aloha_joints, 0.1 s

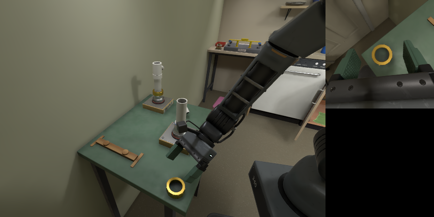R joints 22 15 143 97 45 28, 422 -1 107, 57 53 -63, 67 -74 -1, 83. Torso joints 520. Camera 404 302 513, 18 -81 -55, -98 -21 -1
[0.376, 0.269, 2.505, 1.701, 0.783, 0.488, 0.88, 0.520]

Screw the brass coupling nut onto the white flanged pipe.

[0.365, 0.393, 2.491, 1.787, 0.809, 0.333, 0.88, 0.520]
